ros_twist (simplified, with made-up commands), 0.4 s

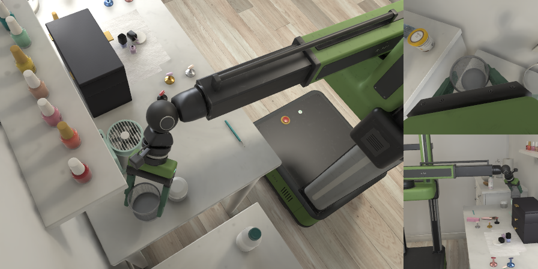R 20 889 132, -42 47 -78, 76 65 -1, 77. Camera -209 923 1005, 34 -28 -90, -53 -85 7

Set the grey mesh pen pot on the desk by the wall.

twist: {linear: {x: 0.049, y: 0.138, z: 0.000}, angular: {x: 0.01, y: 0.01, z: -0.49}}
gripper: {position: 0.075}
